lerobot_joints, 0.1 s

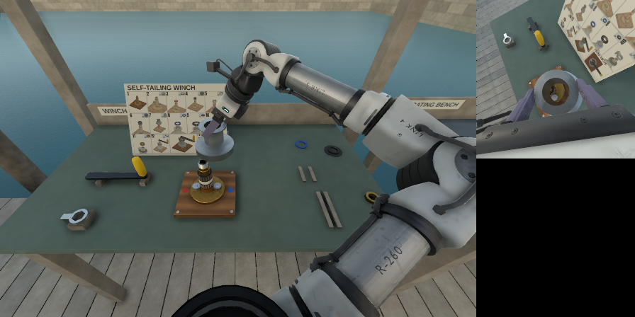R joints 69 109 -74 105 -50 69 -31, 727 17 269, 20 53 -82, 93 -36 0, 80. Torso joints 593. Base. Camera 253 -8 571, 73 -7 -68, -10 -99 0
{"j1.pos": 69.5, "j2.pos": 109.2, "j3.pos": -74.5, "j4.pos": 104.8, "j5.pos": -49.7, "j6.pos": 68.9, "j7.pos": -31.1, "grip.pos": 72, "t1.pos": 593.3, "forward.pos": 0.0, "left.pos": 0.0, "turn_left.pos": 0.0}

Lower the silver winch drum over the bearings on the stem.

{"j1.pos": 67.7, "j2.pos": 107.1, "j3.pos": -72.7, "j4.pos": 107.3, "j5.pos": -47.9, "j6.pos": 71.5, "j7.pos": -35.6, "grip.pos": 63, "t1.pos": 593.4, "forward.pos": 0.0, "left.pos": 0.0, "turn_left.pos": 0.0}
